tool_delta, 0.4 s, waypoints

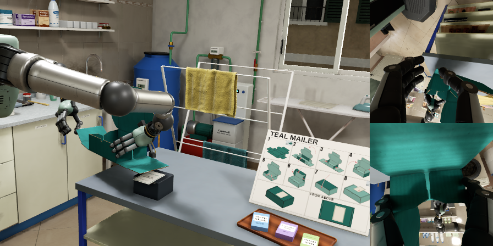R -195 475 1414, -57 64 51, -70 -6 -71, 126, tips 0 -89 137, 23 67 147, 0 77 144, -23 78 144. L -498 478 1628, 27 79 -54, 68 24 69, 29, tips 0 24 145, 23 -23 147, 0 -23 147, -23 -23 146. Base. Camera 639, 1 25 97, 100 -5 0

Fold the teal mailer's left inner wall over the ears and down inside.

R499501501499500499500t500515507i500496501m500490504r500486505 L500500500500500500502t500501501i500500500m500500500r500500500 B478435537
